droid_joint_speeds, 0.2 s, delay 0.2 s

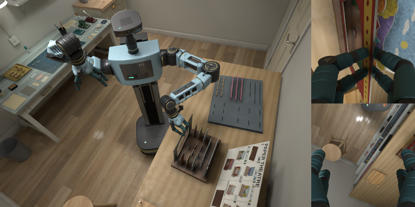R joints -21 147 64 81 -37 115 136, 367 -186 570, 0 0 -100, 0 100 0, 112, tips 19 -66 131, 19 66 131, -19 66 131, -19 -66 131. L joints 96 47 -96 112 -110 95 120, 500 219 221, 29 28 -91, 50 77 40, 0, tips 19 15 131, 19 1 125, -19 1 126, -19 15 132. Torso joints 770. Base. Camera 998 146 1162, -61 -5 -79, 8 99 -13

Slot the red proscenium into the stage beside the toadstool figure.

[0.00, 0.00, 0.00, 0.00, 0.00, 0.00, 0.00, 0.00, 0.000, 0.000, 0.000, 0.000, 0.000, 0.000, 0.000, 0.000, 0.000, 0.000, 0.000, 0.000, -0.02, 0.00, -0.01, 0.00, -0.02, -0.02, 0.01, 1.00, 0.000, 0.000, 0.000, 0.000, 0.000, 0.000, 0.000, 0.000, 0.000, 0.000, 0.000, 0.000, 0.000, 0.000, 0.000, 0.00]
